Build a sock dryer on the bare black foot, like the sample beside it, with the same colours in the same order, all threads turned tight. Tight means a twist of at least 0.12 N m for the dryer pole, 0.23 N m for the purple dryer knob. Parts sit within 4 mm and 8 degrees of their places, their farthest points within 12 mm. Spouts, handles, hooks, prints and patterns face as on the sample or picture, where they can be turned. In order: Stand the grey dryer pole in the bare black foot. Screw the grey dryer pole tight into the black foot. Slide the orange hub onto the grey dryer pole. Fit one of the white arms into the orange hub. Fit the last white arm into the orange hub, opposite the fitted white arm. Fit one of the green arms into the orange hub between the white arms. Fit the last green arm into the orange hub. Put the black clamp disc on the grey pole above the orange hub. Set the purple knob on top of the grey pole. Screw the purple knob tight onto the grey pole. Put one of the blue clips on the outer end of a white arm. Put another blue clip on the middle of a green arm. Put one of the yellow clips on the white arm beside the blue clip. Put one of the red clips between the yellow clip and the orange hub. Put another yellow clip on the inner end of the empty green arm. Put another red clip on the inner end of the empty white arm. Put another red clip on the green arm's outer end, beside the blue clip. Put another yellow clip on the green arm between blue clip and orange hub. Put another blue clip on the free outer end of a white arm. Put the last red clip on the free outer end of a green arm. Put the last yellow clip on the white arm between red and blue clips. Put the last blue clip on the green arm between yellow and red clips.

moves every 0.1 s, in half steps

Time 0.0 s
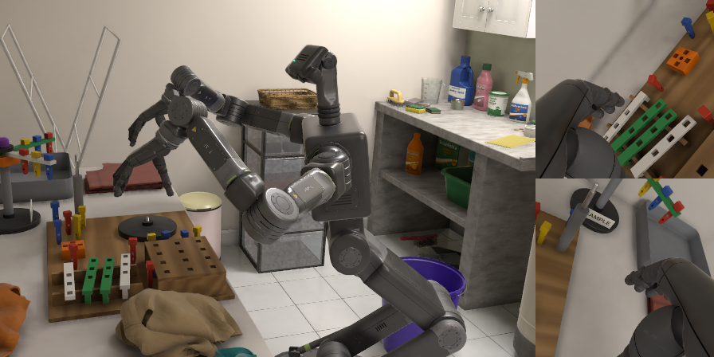C517 R416625724500600500400500502096t515488623i521606624m504606625r487607622l472604602e475611786 L432623607500600500600500498096t515512623i521394624m504394625r487393622l472396602e507621568

R502498502 L502498502
R504494503 L504492503
R504482501e508476502 L504482503e497494505
R506466501500500502500e514454503 L504466501500500502500e496484507
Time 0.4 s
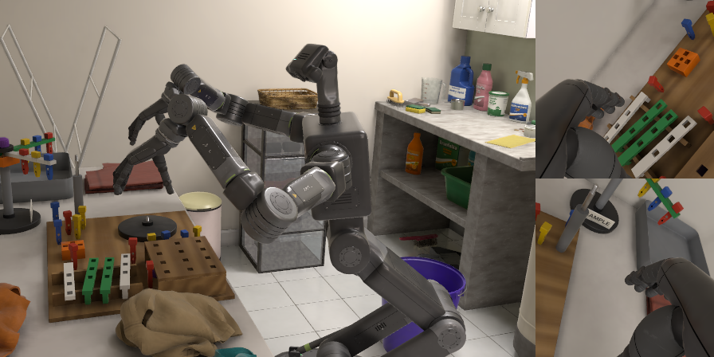C517 R416624724500600501400500502096t515488623i521606624m504606625r487607622l472604602e475610786 L432622607500600500600500498096t515512623i521394624m504394625r487393622l472396602e507621569

R505452503e518438502 L506454501e498470510
R505450503e518436500 L506448501e498464510
R502440502e517430495 L504438503e493456513
R502446502e513438495 L502446502e496460511
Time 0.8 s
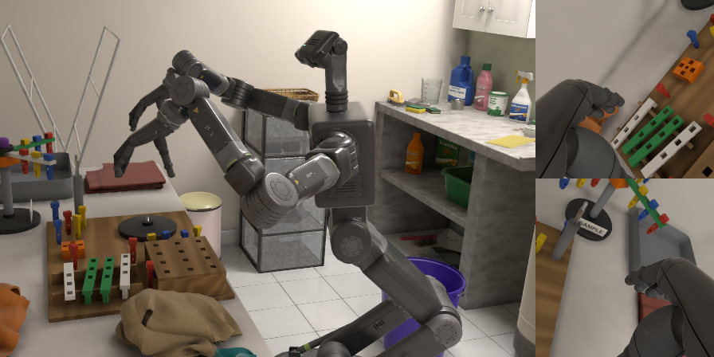C517 R416614724499600501400499502096t515488623i521606624m504606625r487607622l472604602e479596787 L433612607499600500600501498096t515512623i521394624m504394625r487393622l472396602e506614571

R502456502e513450497 L501456504e498464510
R502460500e511452496 L500460502e503462507
R502460500e511452496 L502460502e503462507
R502456502e511450496 L502456502e503462507
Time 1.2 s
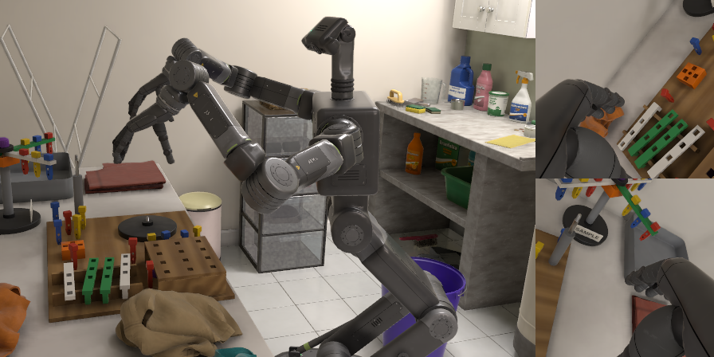C517 R416604724500600500400500502096t515488623i521606624m504606625r487607622l472604602e481586786 L433602607500600500600500498096t515512623i521394624m504394625r487393622l472396602e506606572

R502456502e511450496 L502454502e500460508
R502452502e511446496 L502450502e500456508
R502454502e509446496 L502454502e501458506
R499456504e509450498 L502454502e499460506
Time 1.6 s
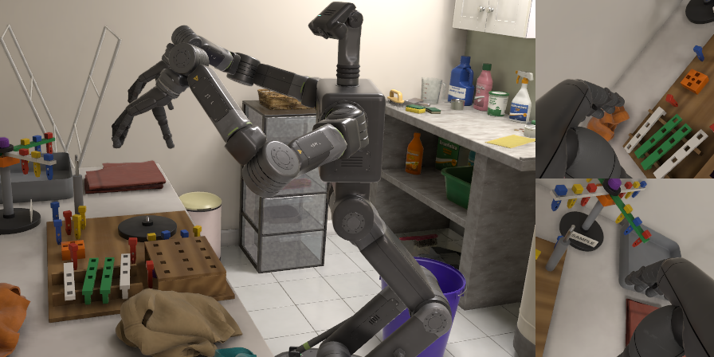C517 R416595724499600501400499502096t515488623i521606624m504606625r487607622l472604602e484575785 L433593607500600500600500498096t515512623i521394624m504394625r487393622l472396602e506597574

R502466502e507460497 L502464502e499468506
R502466502e505462497 L502464502e499468506
R502462502e505458497 L502462502e499466506
R502462502e505456497 L502460502e499466506
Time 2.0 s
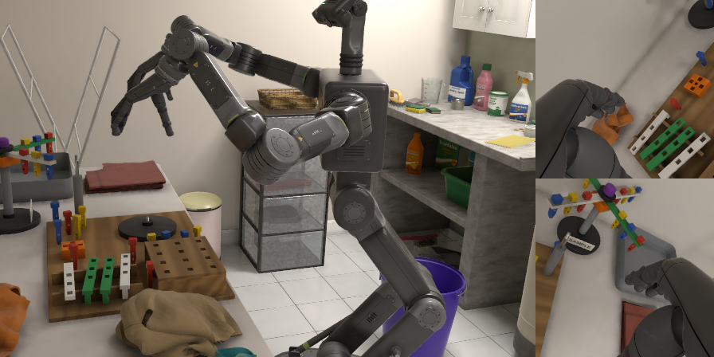C517 R416588724500600501400500502096t515488623i521606624m504606625r487607622l472604602e485566785 L433586607500600500600500498096t515512623i521394624m504394625r487393622l472396602e506590575

R502462502e504458499 L502462502e496468507
R502466502e504458499 L502464502e499468506
R502472502e504460501 L502472502e501472504
Re502476500 L502484502e499488506
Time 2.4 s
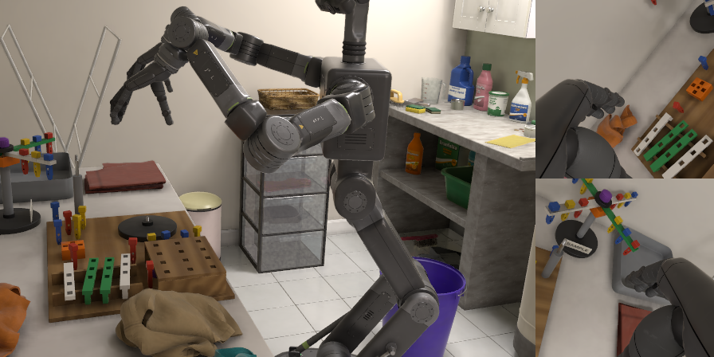C517 R416582724500600501400500502096t515488623i521606624m504606625r487607622l472604602e486558785 L432580607500600500600500498096t515512623i521394624m504394625r487393622l472396602e506584576

hold
R503498505500500498500
hold
hold
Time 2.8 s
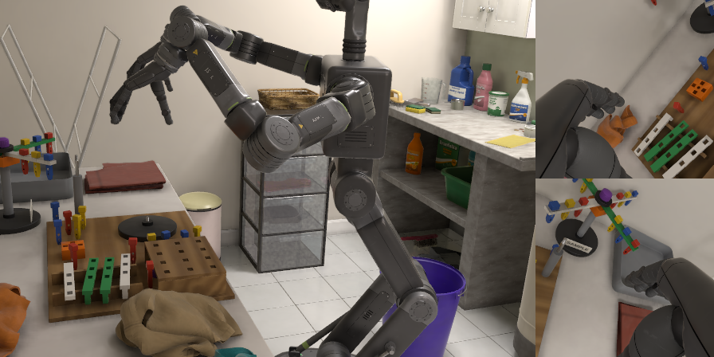C517 R416582724500600501400500502096t515488623i521606624m504606625r487607622l472604602e486556785 L432580607500600500600500498096t515512623i521394624m504394625r487393622l472396602e506584576

hold
B500500501
B500502508
B500506521
R502498498 B499509535
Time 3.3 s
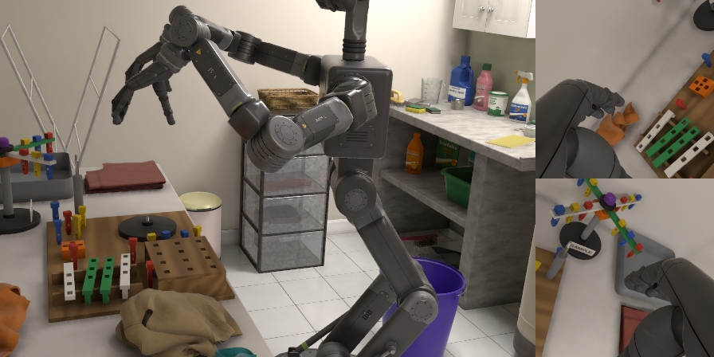C517 R415582720500600500400500499096t515488623i521606624m504606625r487607622l472604602e483556781 L435579603500600500600500501096t515512623i521394624m504394625r487393622l472396602e510584574

B499512547
B498515558
B498518565
B498519570
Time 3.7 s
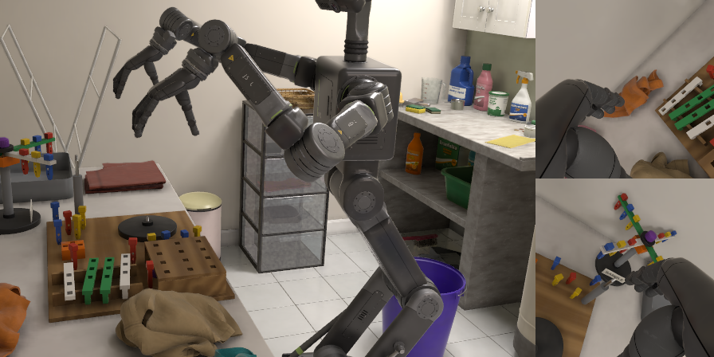C517 R414582687500600501402500482096t515488623i521606624m504606625r487607622l472604602e471556761 L453580576500600500598500518096t515512623i521394624m504394625r487393622l472396602e532584560

B498519572
B498519572
B498518568
B498516561
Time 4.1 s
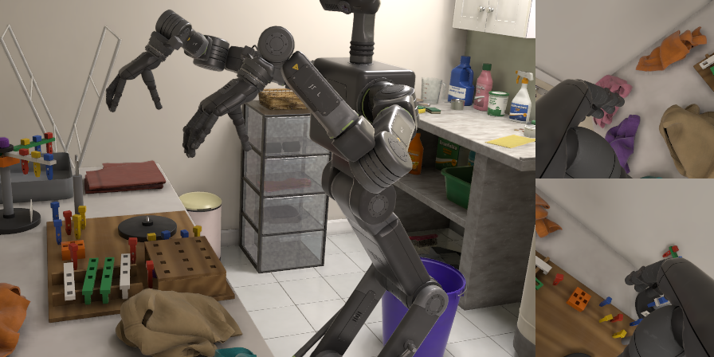C517 R420582647500600501408500461096t515488623i521606624m504606625r487607622l472604602e460556731 L483580546500600500592500539096t515512623i521394624m504394625r487393622l472396602e563584549

B498513553
B499511542
L498496508500500498500 B499508530
B500504516
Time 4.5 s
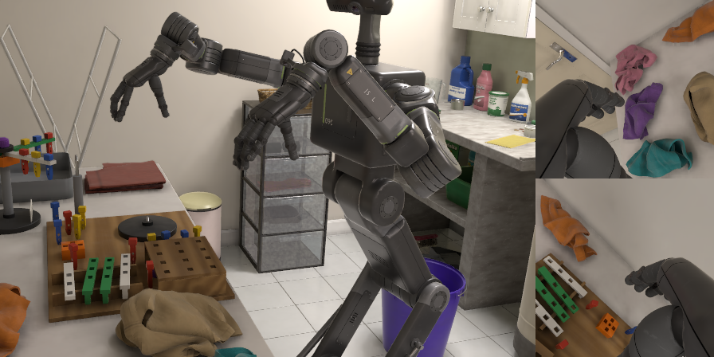C517 R429582624500600501414500449096t515488623i521606624m504606625r487607622l472604602e456556713 L505580533500600500586500551096t515512623i521394624m504394625r487393622l472396602e583584546

hold
R499498506498500500500
hold
hold
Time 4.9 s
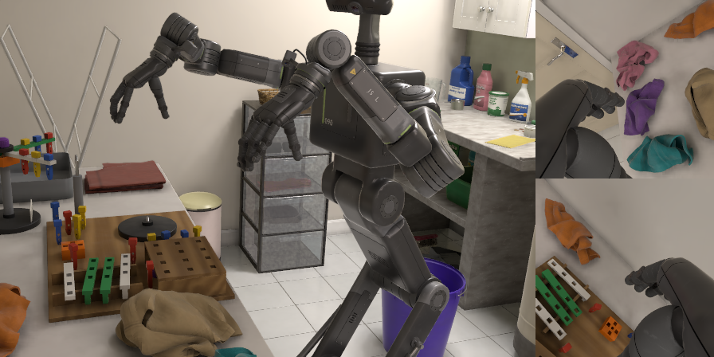C517 R429582623500600500414500449096t515488623i521606624m504606625r487607622l472604602e456556712 L505580533500600500586499551096t515512623i521394624m504394625r487393622l472396602e584584546

hold
hold
hold
hold
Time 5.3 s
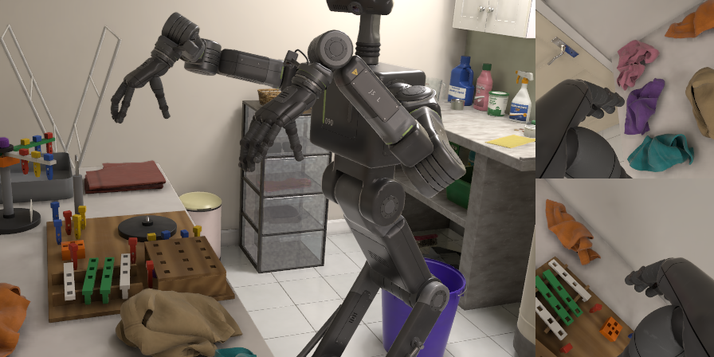C517 R429582622500600500414500449096t515488623i521606624m504606625r487607622l472604602e456556711 L506580532500600501586500551096t515512623i521394624m504394625r487393622l472396602e584584546

R499498504
hold
hold
Lt519502499i501491496m500485496r498483493l497494496
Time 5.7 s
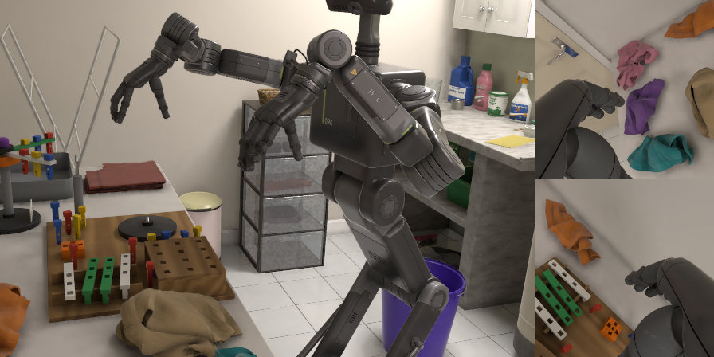C517 R429582622500600500414500449096t515488623i521606624m504606625r487607622l472604602e456556711 L505580532500600500586499551096t515512623i521394624m504394625r487393622l472396602e584584546

Li502493497m500482495r497483493l496495497
Lt519501498i503493497m500483494r497484492l495496497
Lt519500497i502493497m500483492r498485490l496496497
Lt517500496i501493496m500484490r498485489l497495496
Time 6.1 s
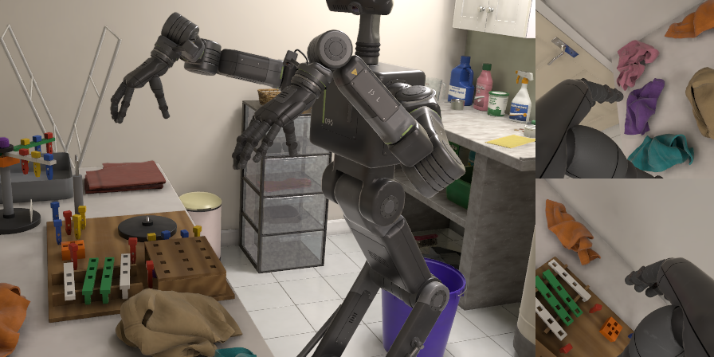C517 R429582622500600500414500449096t515488623i521606624m504606625r487607622l472604602e456556711 L506580532500600500586499551096t541514621i524386621m504371618r484371611l467392600e584584546

Lt516500495i501493496m501487492r498486488
Lt516499495i501493496m501491495r499490490l499495496
Lt514499495i501490493m500495497l499495496
Lt514498494i501492494m500495497l499495496
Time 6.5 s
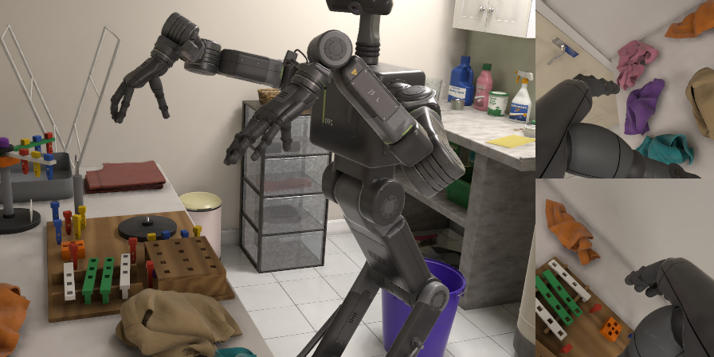C517 R429582622500600500414500449096t515488623i521606624m504606625r487607622l472604602e456556711 L506580532500600500586499551096t562513614i525377615m505356609r482356598l465385595e584584546

Lt515497492i501491493m500495496l498496496
Lt515497492i501489491m500496497l498496496
Lt511498493i501489490m500496497l498496495
Lt510498493i501491491m500497498l499496495
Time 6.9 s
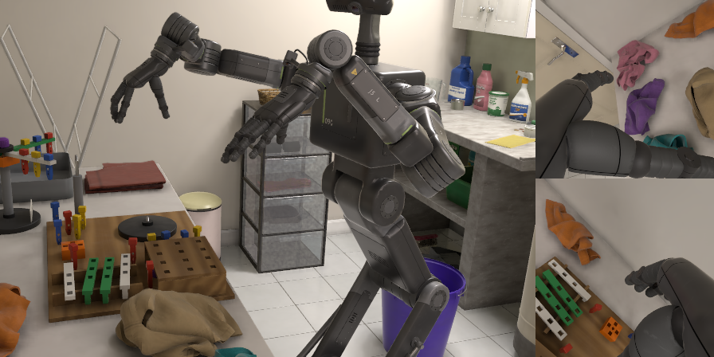C517 R429582622500600500414500449096t515488623i521606624m504606625r487607622l472604602e456556711 L506580532500600500586499551096t580510605i526363604m504350605r483355597l463381591e584584546

Lt512497491i501493492m500497497l499496495
Lt510497493m500498498
L501496506t510496491i500498498l498496495
L503494507t512495488l498496495
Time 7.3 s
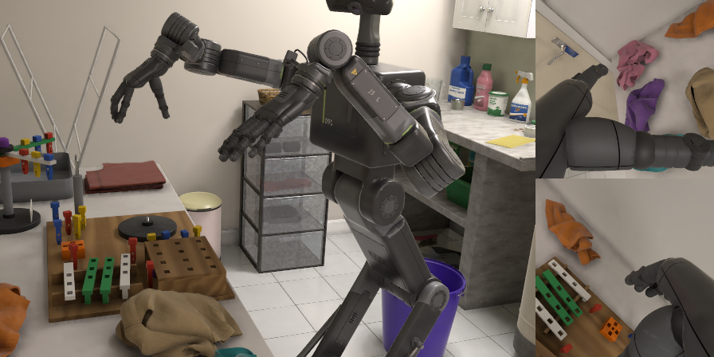C517 R429582622500600500414500449096t515488623i521606624m504606625r487607622l472604602e456556711 L506580532500600501586499552096t594506594i527356597m504347602r483355597l463379589e584584546

Lt511495488
Lt509495489l499496495
Lt509495489
Lt507496491
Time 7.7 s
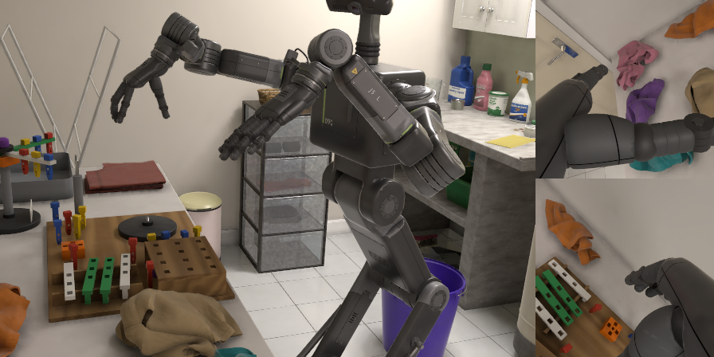C517 R429582622500600500414500449096t515488623i521606624m504606625r487607622l472604602e456556711 L506579533500600500586500551096t607499579i527356597m504347602r483355597l462375583e584583546

L500506508500498502500t507495490l499500500
L501524525499496506500t508494486l500501501
R501498504 L501550545498492510500t507493484
L503578566497486516500t507492484l500501501
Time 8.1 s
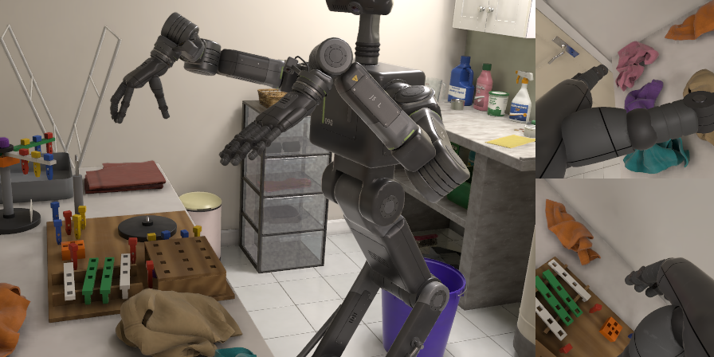C517 R429582622500600500414500449096t515488623i521606624m504606625r487607622l472604602e456556711 L506585537497600500584503554096t617491562i527356597m504347602r483355597l461376584e588587546

L504598582498482522500t505493485l500501501
L504608591497480524500t504493486
L504610591499480524500t503495489
L504612589500482522500t501497494
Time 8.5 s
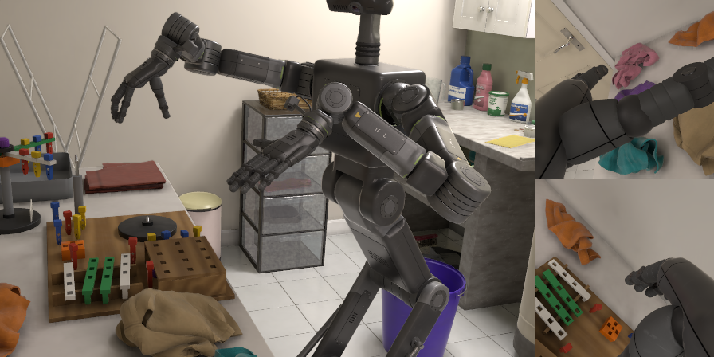C517 R429582623500600500414500449096t515488623i521606624m504606625r487607622l472604602e456556711 L506606553481598496574517565096t623483543i527356597m504347602r483355597l461377585e600599549

L504614589500484522500
L504614589500486520500
L506612589498492520500
L508610589494500519500
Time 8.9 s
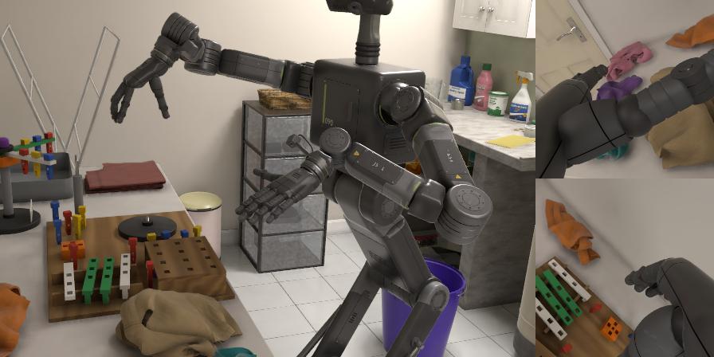C517 R429582622500600500414500449096t515488623i521606624m504606625r487607622l472604602e456556711 L506626568469595494565526571096t623481542i527356597m504347602r483355597l461377585e606614557

L510608592488508518500e534566554
L510608594485516515500
L509606596481522513500
L509604596479524512500
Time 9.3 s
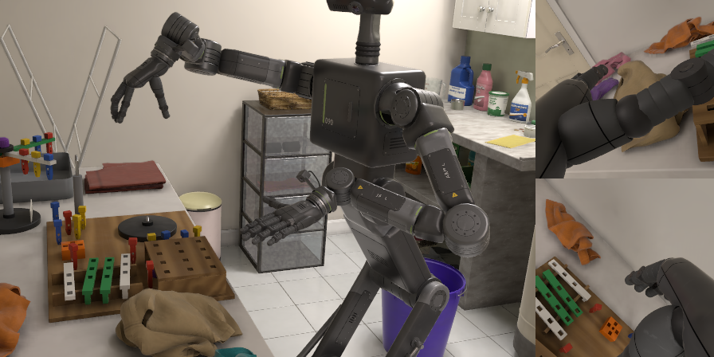C517 R429582623500600500414500449096t515488623i521606624m504606625r487607622l472604602e456556711 L508649587457590489566539564096t623481541i527356597m504347602r483355597l461377585e613627568

L511602596477528512500e527546559
L513602598473530511500e520540553
L509600596472530509500e510538553
L505600587474528507500e498536553
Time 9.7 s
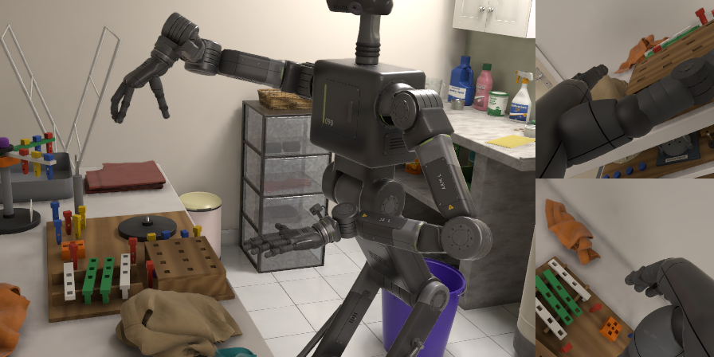C517 R429582623500600500414500449096t515488623i521606624m504606625r487607622l472604602e456556711 L510670606448584484573554542096t623481541i527356597m504347602r483355597l461377585e617636580

L497594565480522506500e487532542
L487578534489512504500
L482552509
L488524498
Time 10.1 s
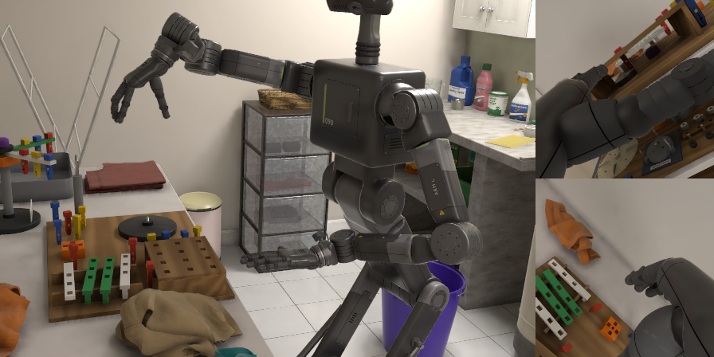C517 R429582623500600500414500449096t515488623i521606624m504606625r487607622l472604602e456556711 L508689617443580481576560526096t623481541i527356597m504347602r483355597l461377585e614642587

hold
hold
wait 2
L500498498
L499500496
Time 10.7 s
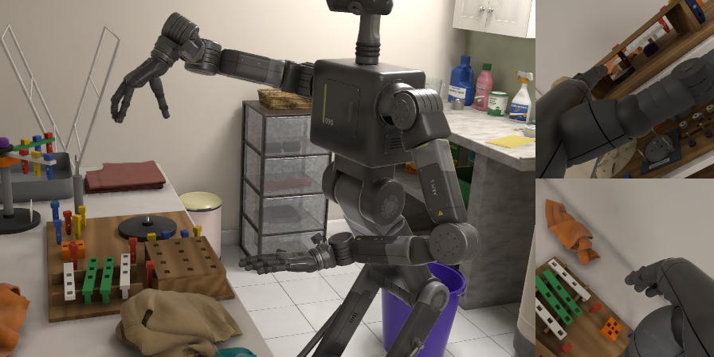C517 R429582623500600500414500449096t515488623i521606624m504606625r487607622l472604602e456556711 L507690617443580481576560526096t623481541i527356597m504347602r483355597l461377585e614642587

hold
hold
hold
L489500516500506500500
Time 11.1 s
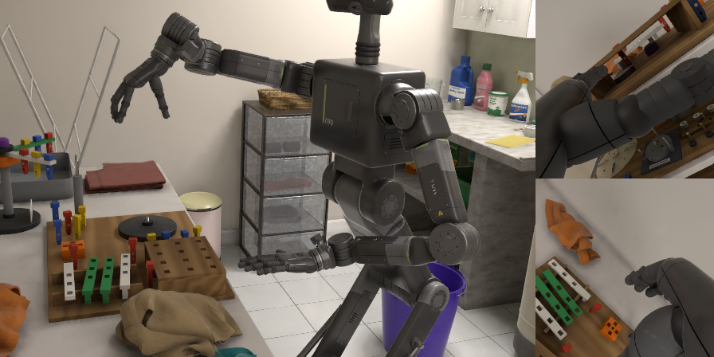C517 R429582623500600500414500449096t515488623i521606624m504606625r487607622l472604602e456556711 L507690616443580481576560526096t623481541i527356597m504347602r483355597l461377585e614642587

L476502530502512498500
L465504540504516499500
L463504541504518499500
L464506546504518499500
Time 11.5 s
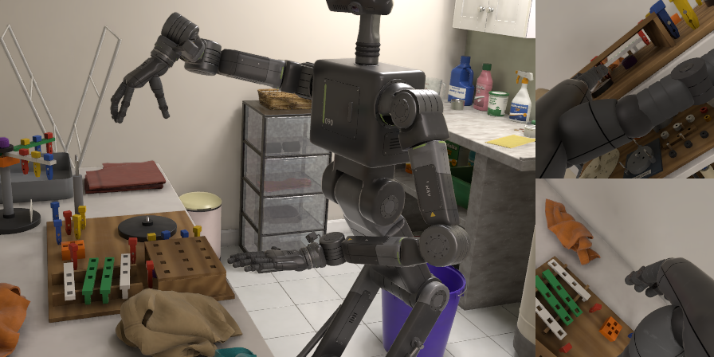C517 R429582623500600500414500449096t515488623i521606624m504606625r487607622l472604602e456556711 L501691624442581488578559519096t623481541i527356597m504347602r483355597l461377585e609644589

L463506541504518499500e461508502
L459506532504516499500e457506499
L450502516502512500500e455506499
L447500501502506500500e455506501
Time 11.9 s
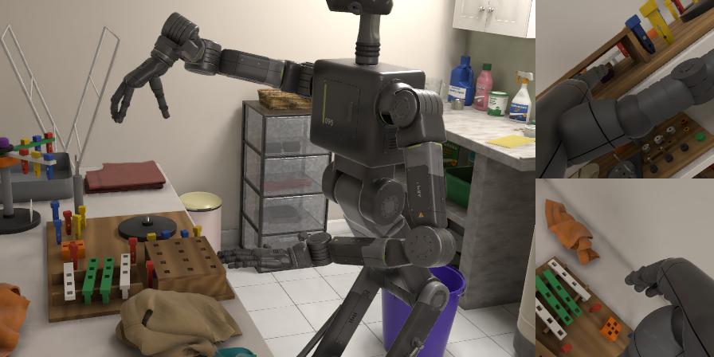C517 R429582623500600500414500449096t515488623i521606624m504606625r487607622l472604602e456556711 L491693631442581497580558512096t623481541i527356597m504347602r483355597l461377585e601645589

L441498488
L441498480
L441498478
L441498478
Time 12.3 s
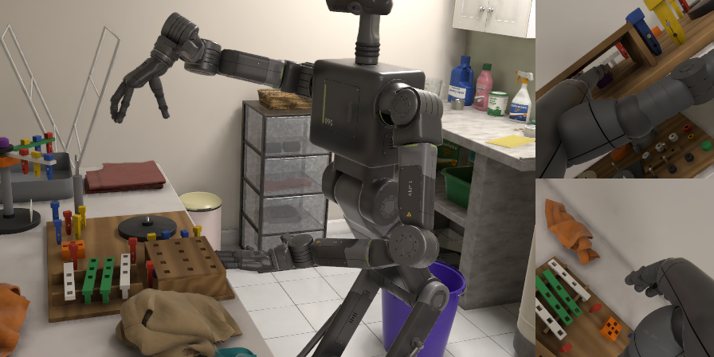C517 R429582623500600500414500449096t515488623i521606624m504606625r487607622l472604602e456556711 L478693627442581497581558512096t623481541i527356597m504347602r483355597l461377585e591646590

L441496480
L443498480e449494498
L441496480
L443498480
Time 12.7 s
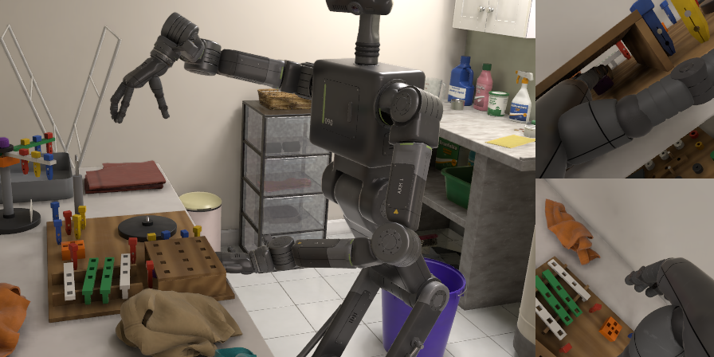C517 R429582623500600500414500449096t515488623i521606624m504606625r487607622l472604602e456556711 L466693623442581498581558512096t623481541i527356597m504347602r483355597l461377585e581645590

L445496481
L453496482
L462496486
L481498494
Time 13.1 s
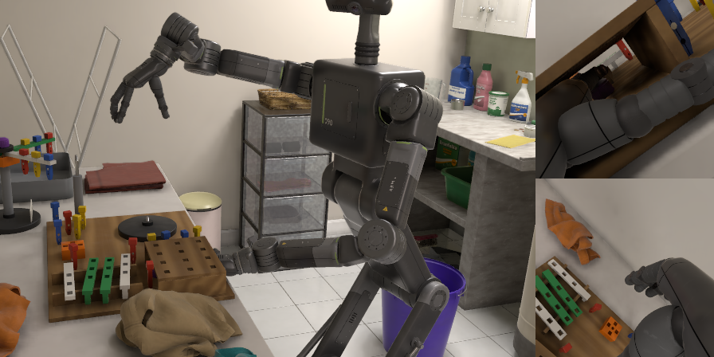C517 R429582623500600500414500449096t515488623i521606624m504606625r487607622l472604602e456556711 L457693620442581498581558512096t623481541i527356597m504347602r483355597l461377585e573644592

L495498497
hold
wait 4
L504498503
hold
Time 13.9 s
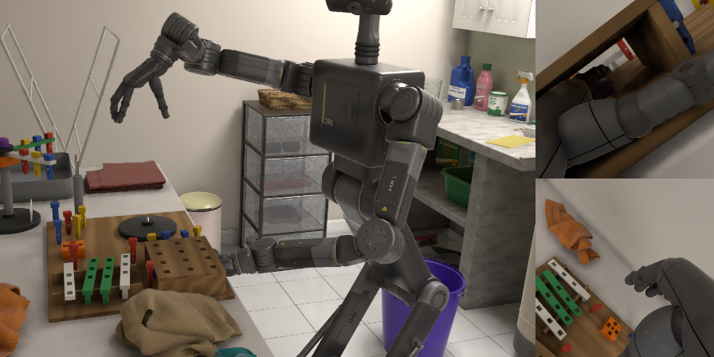C517 R429582623500600500414500449096t515488623i521606624m504606625r487607622l472604602e456556711 L456693620442581497580558512096t623481541i527356597m504347602r483355597l461377585e573644592

hold
hold
Lm500508508
Lm500509509
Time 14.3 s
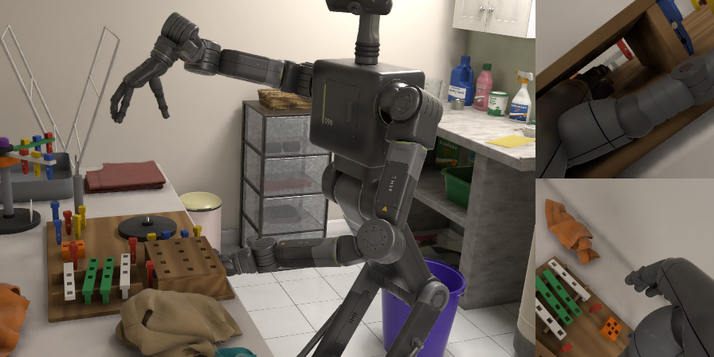C517 R429582623500600500414500449096t515488623i521606624m504606625r487607622l472604602e456556711 L457693620442581497580558512096t623481541i527356597m504350605r483355597l461377585e573644592

Lm500509508
Lm500512510
Lm499515512
Lm499516512
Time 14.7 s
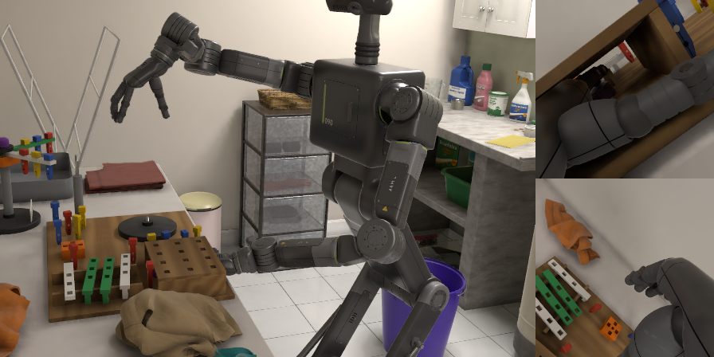C517 R429582623500600500414500449096t515488623i521606624m504606625r487607622l472604602e456556711 L456692620441580497580559512096t623481541i527356597m504353608r483355597l461377585e573644592

hold
Lm499516512
hold
Lm498516512
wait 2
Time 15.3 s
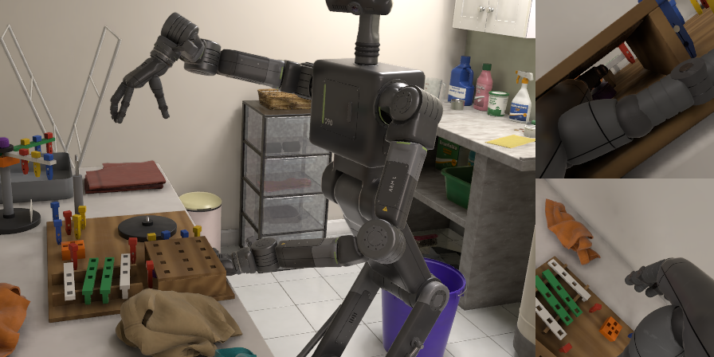C517 R429582623500600500414500449096t515488623i521606624m504606625r487607622l472604602e456556711 L456692620440580497579560511096t623481541i527356597m504354609r483355597l461377585e573645593

L519506506
L533508511501500494500
L546508515m499516512e525500487
L554510517501498494500m501516512
